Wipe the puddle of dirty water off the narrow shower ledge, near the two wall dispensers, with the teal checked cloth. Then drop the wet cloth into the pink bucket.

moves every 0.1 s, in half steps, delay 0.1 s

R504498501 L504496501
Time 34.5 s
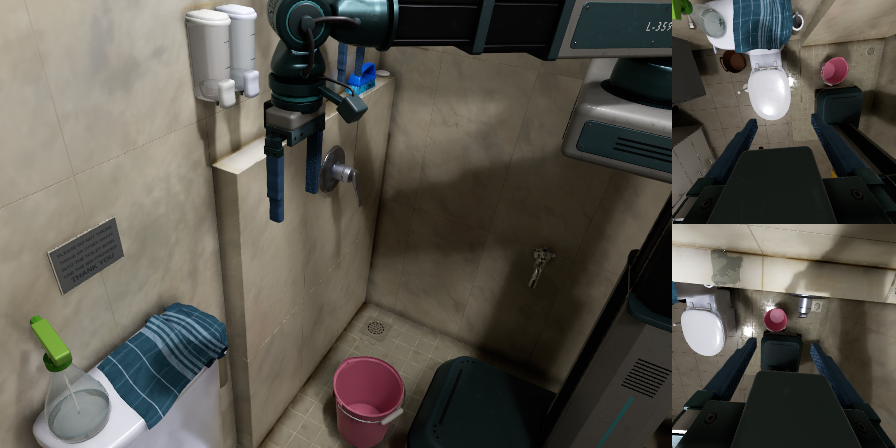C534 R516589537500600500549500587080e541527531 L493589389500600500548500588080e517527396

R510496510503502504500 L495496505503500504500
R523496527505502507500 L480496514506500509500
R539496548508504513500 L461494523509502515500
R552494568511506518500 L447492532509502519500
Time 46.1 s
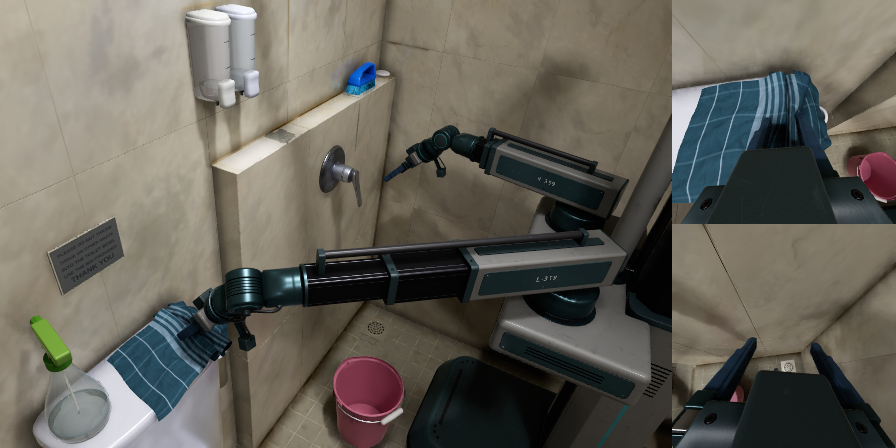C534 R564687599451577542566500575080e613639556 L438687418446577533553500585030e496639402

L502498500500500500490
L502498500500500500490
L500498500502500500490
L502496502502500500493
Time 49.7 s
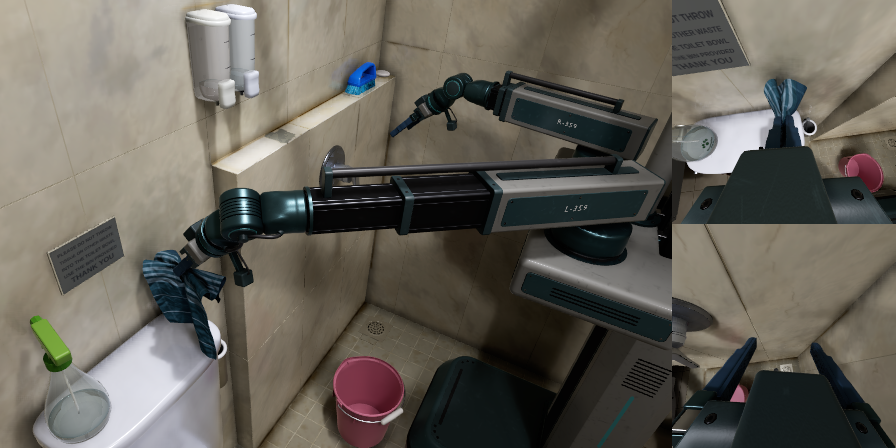C534 R564646599450575543566500575080e613599555 L438646418445576534553500585004e497599402

R502444502e502454500 L502442500e502454500
R502442502e502454500 L502442500e502454500
R502446500e500454500 L502444500e500454500
R502444500e502454498 L502444500e500454500
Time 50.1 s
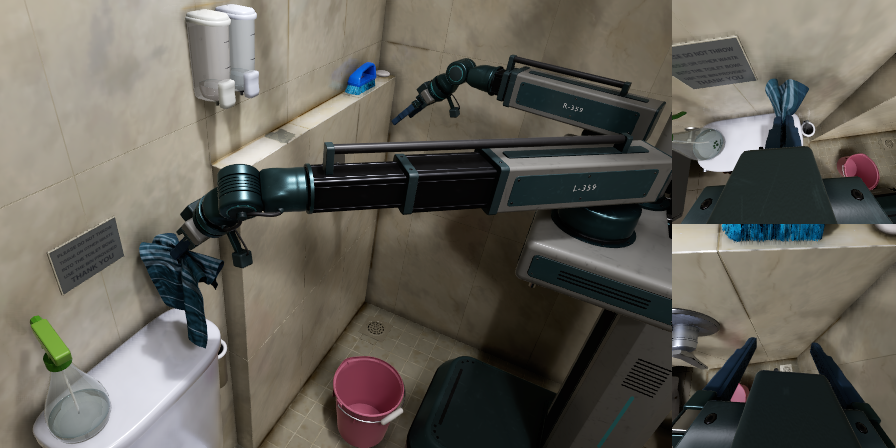C534 R563635599450575543566500575080e613589556 L438636418445576534553500585004e497589402

R502444500e502454498 L502444502e502454500
R502444500e502454500 L502444502e502454500
R502446500e500454500 L502444500e502454500
R502448500e500454500 L502446500e500454500
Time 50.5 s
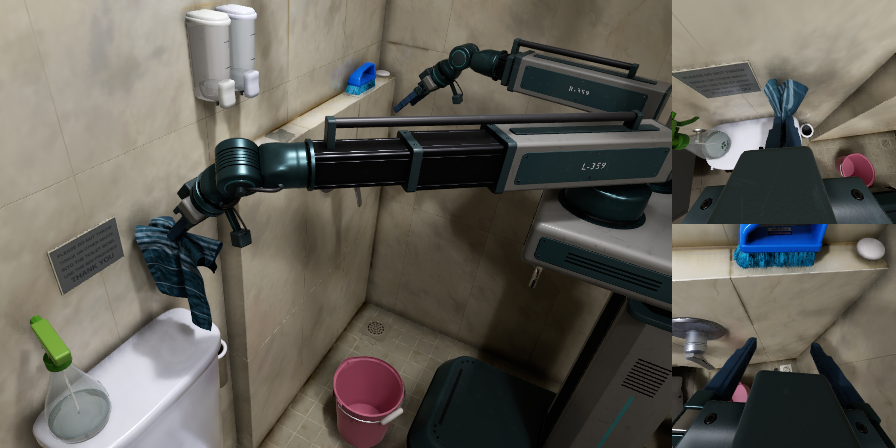C534 R563626599450575543566500575080e613579556 L438626418445576534553500585004e496579402

R502454500e496454503 L504452499e496454501
R502464500e497462505 L504462501e496462503
R502476502e498476502 L502474500e496476501
R504488501e500490500 Le498490500
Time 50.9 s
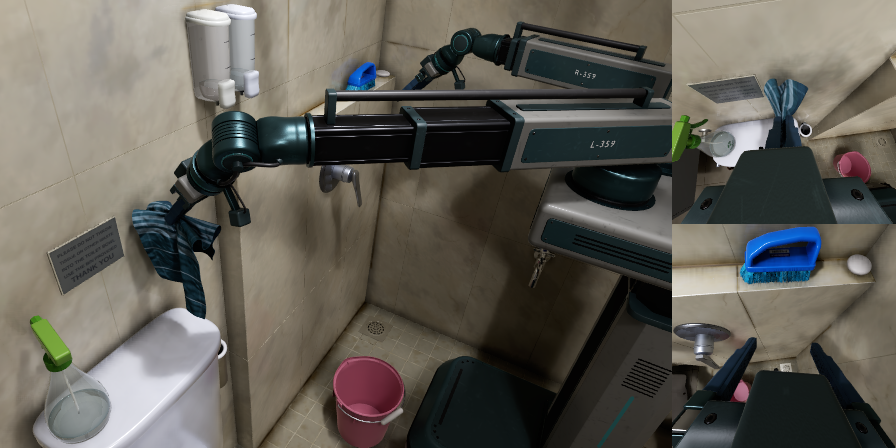C534 R563618599451577542566500575080e613570556 L438619418446577534553500585004e496570402

R504494499 L502494500
hold
hold
L502496500
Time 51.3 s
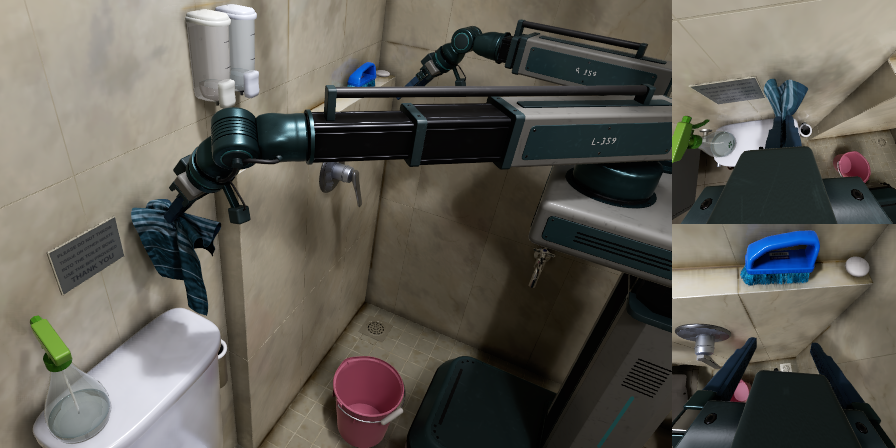C534 R564617599451577542566500575080e613569556 L438617418446577534553500585004e496569402

hold
hold
hold
hold
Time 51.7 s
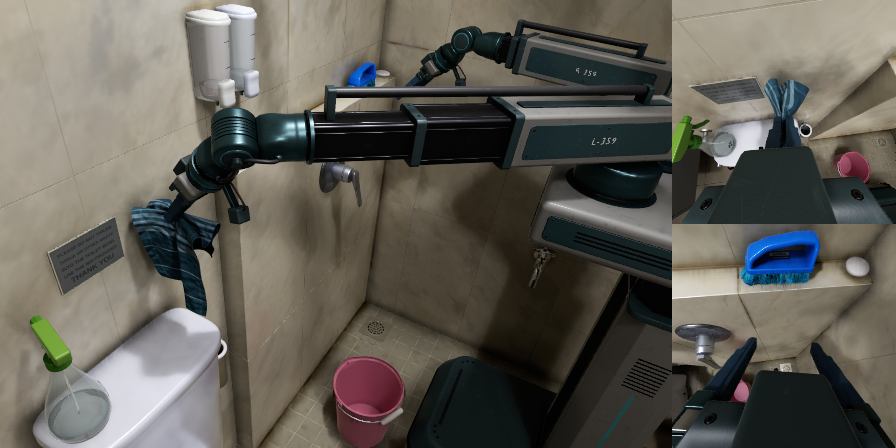C534 R564617599451577542566500575080e613569556 L438617418446577534553500585004e496569402

hold
hold
hold
hold
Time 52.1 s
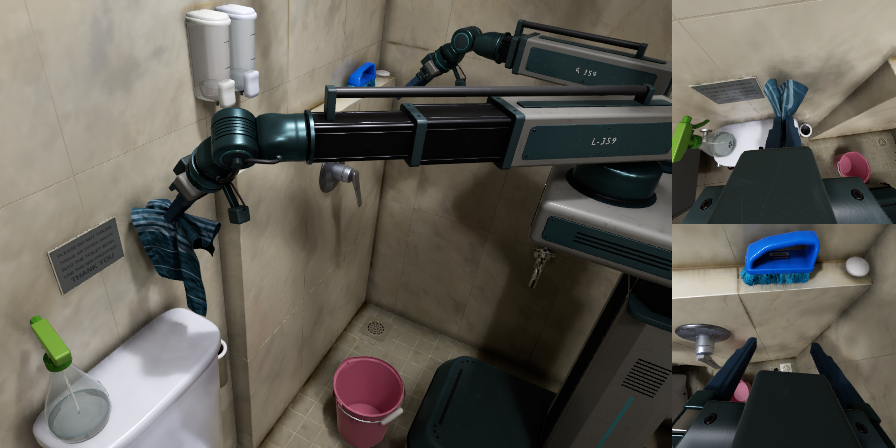C534 R564617599451577542566500575080e613569556 L438617418446577534553500585004e496569402

hold
hold
L520494509500500502500
L540492520503498504500
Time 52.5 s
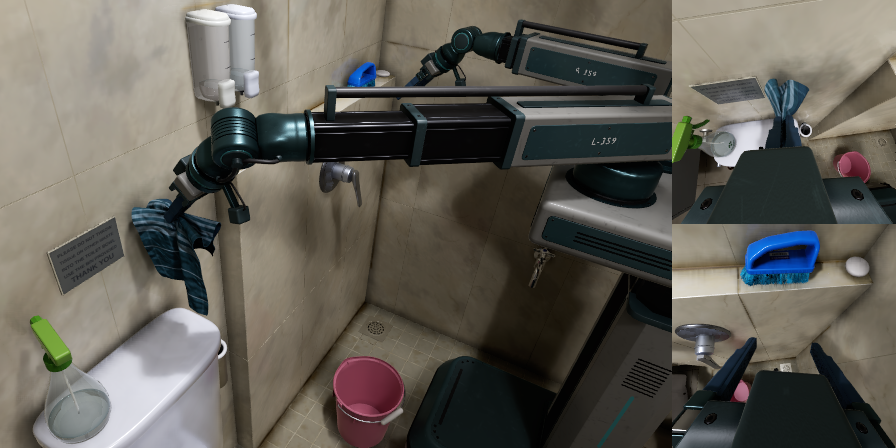C534 R564617599451577542566500575080e613569556 L438617418446577534553500585004e496569402

L563488534503496506500
L577486546503496506500
L585486556503496506500
L584484565505496507500
